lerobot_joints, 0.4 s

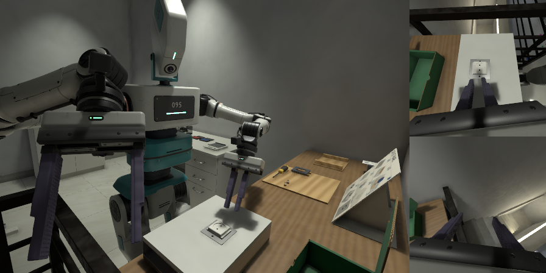R joints 87 71 -67 107 -121 91 60, 552 -457 1119, 56 -32 -76, -50 -87 0, 88. L joints 75 29 -81 102 -99 67 -8, 459 -22 936, 9 -46 -88, -98 -20 0, 23. Torso joints 391. Base. Camera 784 -521 1296, -66 72 -23, 73 68 4
{"right_j1.pos": 86.5, "right_j2.pos": 70.6, "right_j3.pos": -66.7, "right_j4.pos": 106.8, "right_j5.pos": -121.5, "right_j6.pos": 90.9, "right_j7.pos": 60.0, "right_grip.pos": 69, "left_j1.pos": 75.0, "left_j2.pos": 28.9, "left_j3.pos": -80.6, "left_j4.pos": 102.1, "left_j5.pos": -99.0, "left_j6.pos": 67.0, "left_j7.pos": -7.5, "left_grip.pos": 18, "t1.pos": 390.5, "forward.pos": 0.0, "left.pos": 0.0, "turn_left.pos": 0.0}

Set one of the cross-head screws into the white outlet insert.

{"right_j1.pos": 86.5, "right_j2.pos": 70.6, "right_j3.pos": -66.7, "right_j4.pos": 106.8, "right_j5.pos": -121.5, "right_j6.pos": 90.9, "right_j7.pos": 60.0, "right_grip.pos": 69, "left_j1.pos": 75.5, "left_j2.pos": 41.9, "left_j3.pos": -81.9, "left_j4.pos": 109.4, "left_j5.pos": -100.8, "left_j6.pos": 73.4, "left_j7.pos": 0.4, "left_grip.pos": 17, "t1.pos": 390.5, "forward.pos": 0.0, "left.pos": 0.0, "turn_left.pos": 0.0}
